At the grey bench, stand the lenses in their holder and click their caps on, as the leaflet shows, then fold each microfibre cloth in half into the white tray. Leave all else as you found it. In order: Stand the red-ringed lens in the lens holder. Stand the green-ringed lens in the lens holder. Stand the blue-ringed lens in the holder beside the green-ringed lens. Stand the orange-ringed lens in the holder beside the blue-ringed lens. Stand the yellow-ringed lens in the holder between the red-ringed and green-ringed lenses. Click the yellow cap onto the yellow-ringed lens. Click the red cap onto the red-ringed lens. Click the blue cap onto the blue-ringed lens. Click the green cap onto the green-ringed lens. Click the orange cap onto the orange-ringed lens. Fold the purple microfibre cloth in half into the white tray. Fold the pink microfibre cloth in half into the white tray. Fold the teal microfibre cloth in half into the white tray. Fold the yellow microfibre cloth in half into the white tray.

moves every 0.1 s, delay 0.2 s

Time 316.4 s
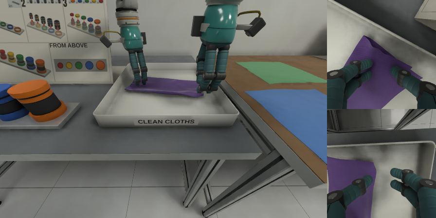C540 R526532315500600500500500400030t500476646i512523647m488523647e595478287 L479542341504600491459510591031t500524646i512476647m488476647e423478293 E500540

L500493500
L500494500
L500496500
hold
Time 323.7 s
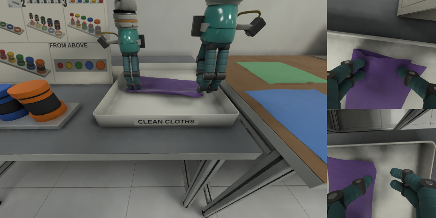C540 R526532315500600500500500400030t500476646i512523647m488523647e595478287 L477544338500600498493502600056t500537645i512464646m488463647e419478293 E500540

L500500497
L500500497499500500500
hold
hold
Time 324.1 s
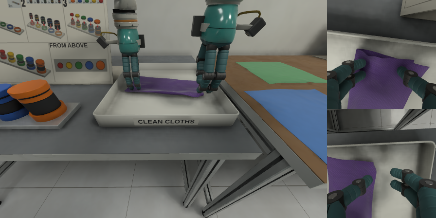C540 R526532315500600500500500400030t500476646i512523647m488523647e595478287 L477543337500600497493503600054t500536645i512465646m488465646e418478292 E500540

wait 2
L500501500
L500502500
L500503500
hold
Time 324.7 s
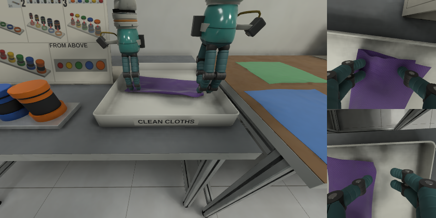C540 R526532315500600500500500400030t500476646i512523647m488523647e595478287 L477544337500600497493503600055t500536645i512465646m488465646e419478292 E500540

hold
L500502500
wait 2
Lt500501501
Lt500504501i500497500m500498500
L500502500t500513500i500490500m500490500
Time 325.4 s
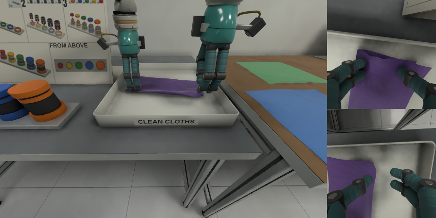C540 R526531316500600500499500400030t500476646i512523647m488523647e595477287 L477543338500600497494503600054t500536645i512465646m488464646e418477294 E500540

L500502501t500515500
L500502503t500514500
L499502503t500509500
L499502502
L500502502i500499500
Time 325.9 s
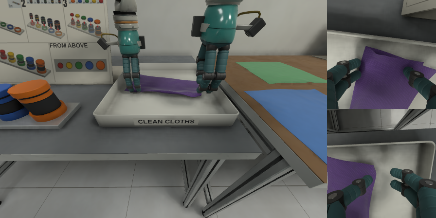C540 R526531316500600500499500400030t500476646i512523647m488523647e595477287 L477543339500600497494503600076t500549645i512456646m488456647e419477294 E500540

L500501502t500501500
L500501503t500499500
Lt500497500
L500501502t500499500i500501500
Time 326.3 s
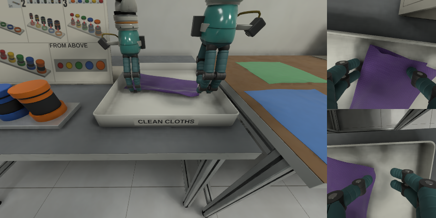C540 R526531316500600500499500400030t500476646i512523647m488523647e595477287 L477543340500600497494503600081t500552645i512455646m488455646e419477294 E500540

Lt500494500i500503500m500503500
Lt500491500i500506500m500506500
hold
hold
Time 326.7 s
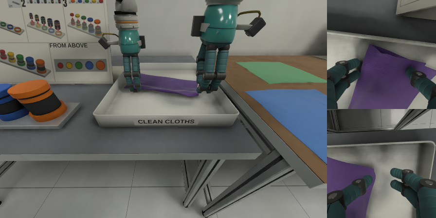C540 R526531316500600500499500400030t500476646i512523647m488523647e595477287 L477543341500600497494503600076t500549645i512456646m488456646e420477294 E500540

Lt500496500i500503500m500503500
hold
Rt500498500i500502500m500502500
R500496500t500492500i500508500m500508500 L500496500m500502500
R500492500 L500489500i500501500
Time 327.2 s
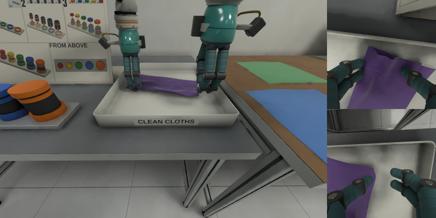C540 R526532315500600500500500400031t500476646i512524647m488523647e595478287 L477544339500600497493503600064t500542645i512462646m488462647e420478293 E500540

R500490500 L500482500t500500501i500497500m500497500
R500490500e500491501 L500480499t500505500i500492500m500492500
R500488499 L500480498t500505500
R500487499 L500479496i500495500
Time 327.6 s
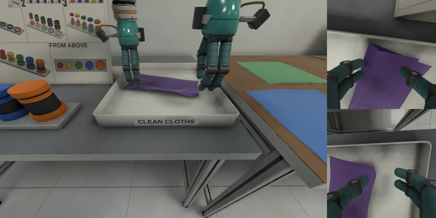C540 R526529315500600500500500400045t500468646i512531647m488530647e595476287 L477539339500600497493503600064t500542645i512461646m488461647e420476293 E500540

R500488497 L499480490500500500500
R500487494 L499480485501501500500
R500486492 L499480477
R500485491 L499479469500502500500
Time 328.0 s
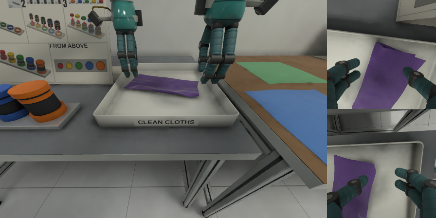C540 R526523314500600500500500400046t500468646i512531647m488531647e596473288 L477530336500600497493503600074t500546645i512455647m488455647e417472293 E500540

R500484489 L498479465500502500500
R500483488 L498479465500502500500
R500483488 L499479465500502500500
R500485489 L499479465500502500500
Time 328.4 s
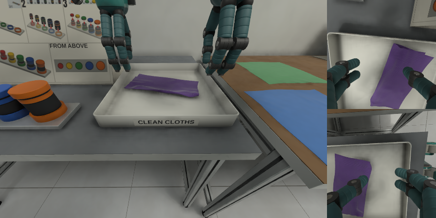C540 R526517309500600501500501400046t500468646i512531647m488531647e597470288 L476521323500600499496501600074t500546645i512455647m488455647e410468291 E500540

R500488490499501500500 L499481468500502500500
R500489491 L499484472500502501500
R500491493e502491500 L499487479
R500493495e502489500 L499491485500501500500
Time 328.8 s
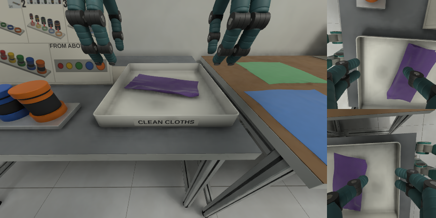C540 R526510305500600500500500400046t500468646i512531647m488531647e597467288 L476512308500600500499500600074t500546645i512455647m488455647e404464288 E500540

R500496496e501493500 L499495492
hold
hold
hold
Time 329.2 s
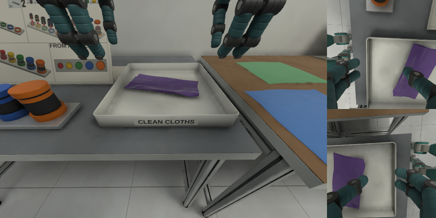C540 R526507302500600500500500400046t500468646i512531647m488531647e598463288 L475508302500600501500499600074t500546645i512455647m488455647e403461288 E500540

L501504507t500497500i500503500m500503500
L501508514500499500500t500488500i500511500m500511500
L501513522499498500500t500488500i500512500m500512500
L502517528500498500500t500488500i500512500m500512500
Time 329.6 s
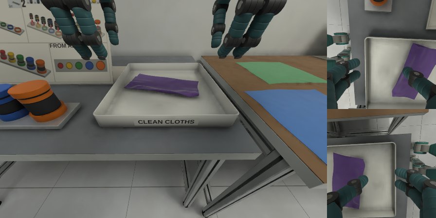C540 R526507302500600500500500400046t500468646i512531647m488531647e598463288 L475509305500600500500500600072t500545645i512456647m488456647e403462288 E500540

L502520534500498500500t500488500i500512500m500512500
L502520537500497500500t500488500i500512500m500512500
L502520535501497500500t500488500i500512500m500512500
L502520531501497500500t500488500i500512500m500512500
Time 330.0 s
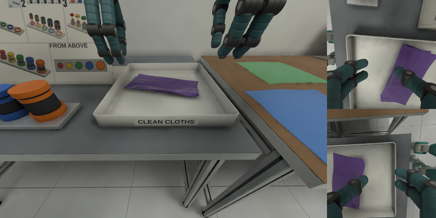C540 R526507302500600500500500400046t500468646i512531647m488531647e598463288 L476517318500600499496501600041t500529645i512471647m488471647e407465289 E500540

L502518526t500497499i500503499m500503499
L501516520t500489496i500509497m500509497
L501515516t500498500i500501500m500501500
L501516513t500490497i500508498m500508498
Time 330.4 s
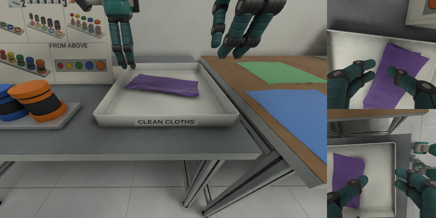C540 R526507302500600500500500400046t500468646i512531647m488531647e598463288 L477525330500600499493501600020t500518645i512482646m488482646e413469292 E500540

L501516510t500485494i500513496m500513496
L500515507t500501501i500500501m500500501
L500513504t500497500i500503500m500503500
L501511503t500511505i500493503m500494503
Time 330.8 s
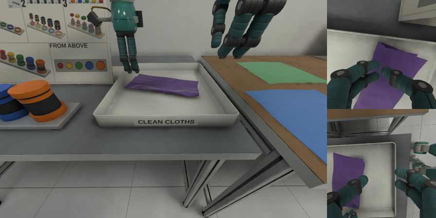C540 R526507302500600500500500400046t500468646i512531647m488531647e598463288 L477532336499600500493500600000t500505640i512492643m488492643e416472293 E500540

L500510502i500496502m500496502
L500510500
L500506500
L500502500
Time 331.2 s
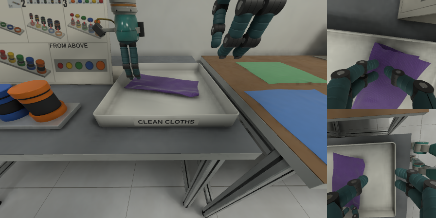C540 R526507302500600500500500400046t500468646i512531647m488531647e598463288 L477537337500600500493500600010t500514645i512487646m488487646e417475292 E500540

hold
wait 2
L500503500
L500506500
L500507500
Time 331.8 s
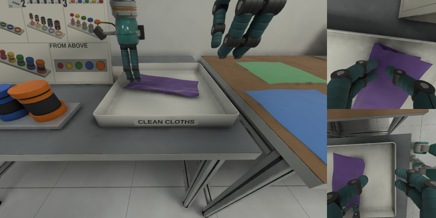C540 R526507302500600500500500400046t500468646i512531647m488531647e598463288 L477538337500600500493500600013t500516645i512486647m488486647e417476292 E500540

L500507500
L500507500
L500506500
L500504500
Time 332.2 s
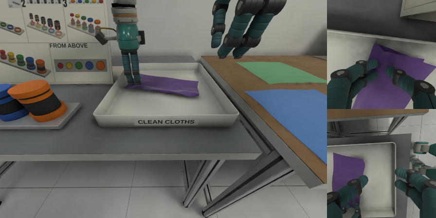C540 R526507302500600500500500400046t500468646i512531647m488531647e598463288 L477542337500600500493500600013t500516645i512486647m488486647e418478292 E500540

L500503500
L500503500
L500503500
L500502500
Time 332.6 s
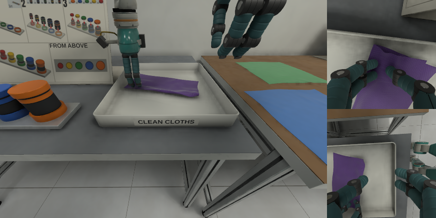C540 R526507302500600500500500400046t500468646i512531647m488531647e598463288 L477543337500600500493500600013t500516645i512486647m488486647e418478292 E500540

L500502500
L500503500
L500503500
hold
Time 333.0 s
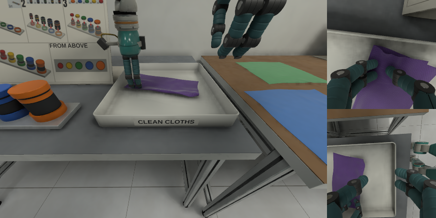C540 R526507302500600500500500400046t500468646i512531647m488531647e598463288 L477544337500600500493500600013t500516645i512486647m488486647e418479292 E500540

hold
L499502501t500508500i500490500m500490500
L499502503t500517500i500479500m500479500
L500502503t500526500i500468499m500468499
L500501503t500530500i500465498m500465498
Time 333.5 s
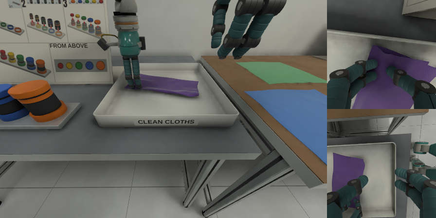C540 R526507303500600500499500400046t500468646i512531647m488531647e598462288 L477544338500600500494500600018t500518645i512484646m488483646e418478294 E500540

L499502502t500524498i500471496m500471496
L499502502t500517498i500481497m500480497
L500501503t500504500i500499501m500499501
L500500503t500485501i500515503m500515503
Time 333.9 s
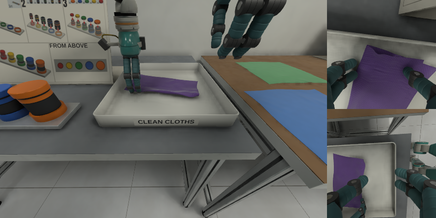C540 R526507302500600500500500400046t500468646i512531647m488531647e598463288 L477545338500600500493500600085t500549645i512447644m488447644e419479292 E500540

L500499503t500471499i500526502m500526502
L500500503t500496501i500508502m500508502
L500501502t500507501i500501501m500501501
L500501502499500499500t500500501i500501500m500501500
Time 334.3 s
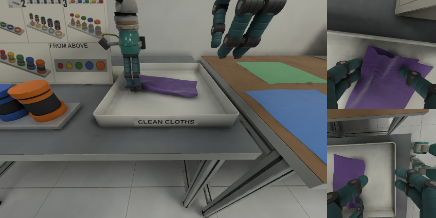C540 R526507302500600500500500400046t500468646i512531647m488531647e598463288 L477545340500600500493500600056t500534645i512461646m488461646e419479292 E500540

L500502503t500485498i500510499m500510499
L500502503t500476496i500516498m500516498
L500502502t500486497i500509499m500510499
L500501503t500493499i500506499m500507499
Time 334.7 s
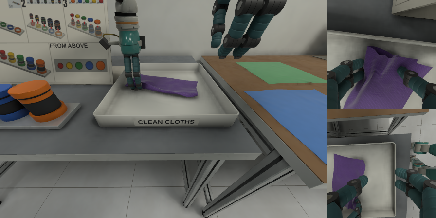C540 R526506303500600500499500400046t500468646i512531647m488531647e598462288 L477544342500600500494500600050t500532645i512465646m488465646e420478294 E500540

L499500503t500499501i500504500m500504500
L499500503t500501502i500502501m500502501
L500500504
L500500503i500500501
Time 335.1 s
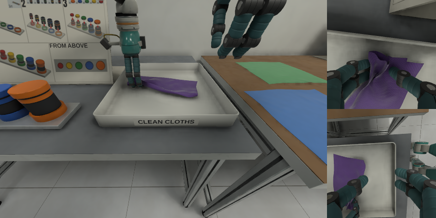C540 R526507302500600500500500400046t500468646i512531647m488531647e598463288 L477545342500600499493501600029t500521643i512474645m488475645e421479293 E500540

L500501503i500501500
L500501503
L500501502
hold
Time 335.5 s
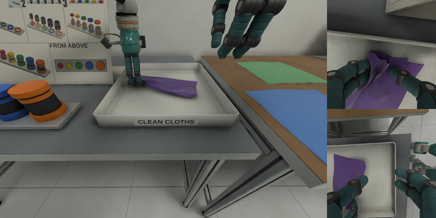C540 R526506303500600500499500400046t500468646i512531647m488531647e598462288 L477544345500600499494501600030t500521644i512474646m488475646e422477295 E500540

Lt500502501
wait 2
L500499500
L500496499t500503501
L500495499t500503501i500501501
L500494499m500501500
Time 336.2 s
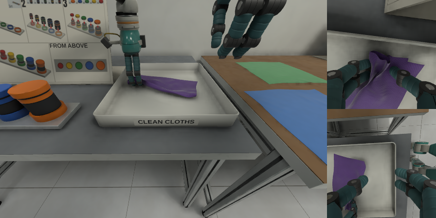C540 R526507302500600500500500400046t500468646i512531647m488531647e598463288 L477544344500600499493501600031t500523645i512475646m488475646e422478293 E500540

L499496497
L499497494t500501500
L499499493
L500500493501500500500
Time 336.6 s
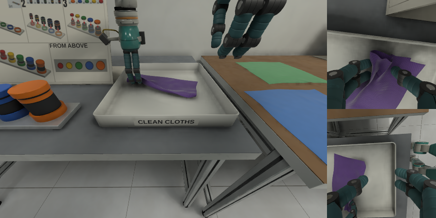C540 R526507302500600500500500400046t500468646i512531647m488531647e598463288 L477542342500600499493501600033t500525646i512475647m488475646e420477293 E500540

L500501492
L499500492
L499500492
L499500492
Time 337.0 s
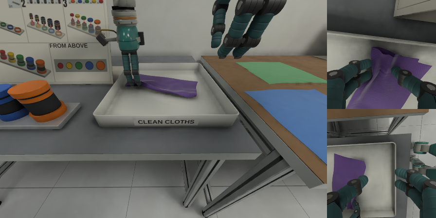C540 R526507302500600500500500400046t500468646i512531647m488531647e598463288 L476542339500600501493499600033t500525646i512476647m488475646e418477292 E500540

L500500492
L500500493
L499501493
L499501492
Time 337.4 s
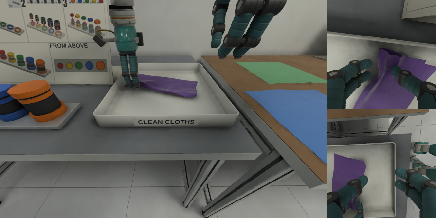C540 R526507302500600500500500400046t500468646i512531647m488531647e598463288 L476542335500600500493500600033t500525646i512476647m488475646e416478291 E500540

L500500492
L500500493
L500500496
hold
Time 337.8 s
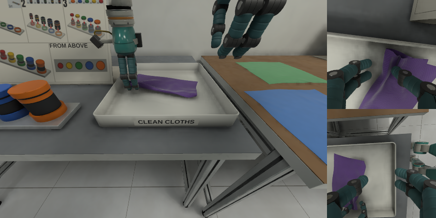C540 R526507302500600500500500400046t500468646i512531647m488531647e598463288 L476542332500600500493500600033t500526646i512476647m488475646e413478290 E500540

hold
L500501501t500504500i500496500m500496501
L500502501t500512500i500488500m500488501
L500502501
L500502502t500510500m500492500
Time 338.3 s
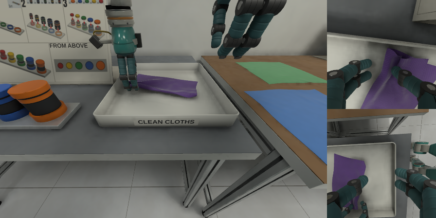C540 R526507302500600500500500400046t500468646i512531647m488531647e598463288 L476542332500600500493500600034t500526646i512475647m488475646e413478290 E500540

L500501503t500504500
Lt500501500
L500500502
L500500503
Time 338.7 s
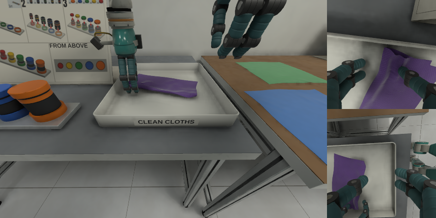C540 R526507302500600500500500400046t500468646i512531647m488531647e598463288 L476543333500600500493500600057t500538646i512464647m488464647e414478291 E500540

L500500503
L500500503
L500500503
L500500502
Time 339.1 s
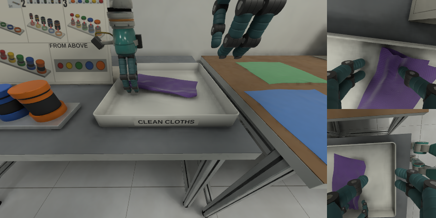C540 R526507302500600500500500400046t500468646i512531647m488531647e598463288 L476543334500600500493500600057t500538646i512464647m488464647e414478291 E500540

L500500501
hold
hold
L500496500t500508500i500492500m500492500
